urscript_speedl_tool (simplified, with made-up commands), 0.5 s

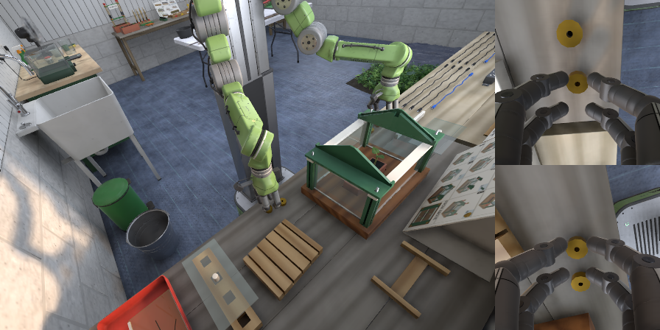R -36 612 462, 0 100 0, -36 0 93, 18, tips 18 -17 146, 18 17 147, -18 16 147, -18 -17 147. L 475 611 855, 0 100 0, -51 0 86, 18, tips 18 17 146, 18 -17 147, -18 -17 147, -18 17 147. Base. Camera 661, -11 68 73, 99 17 0

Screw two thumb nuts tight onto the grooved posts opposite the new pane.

right: speedl(in_tool([0.001, 0.000, 0.043, 0.00, 0.00, 0.00]), a=5)
right: rq_move(243)
right: set_thumb([0.000, 0.012, -0.005])
right: set_index([0.000, -0.019, -0.007])
right: set_middle([0.000, -0.021, -0.006])
right: set_ring([0.000, 0.018, -0.007])
left: speedl(in_tool([0.000, -0.001, 0.045, 0.00, 0.00, 0.00]), a=5)
left: rq_move(230)
left: set_thumb([0.000, -0.003, 0.000])
left: set_index([0.000, 0.005, -0.001])
left: set_middle([0.000, 0.006, -0.001])
left: set_ring([0.000, -0.004, 0.000])
set_base([0.000, 0.000, 0.000])
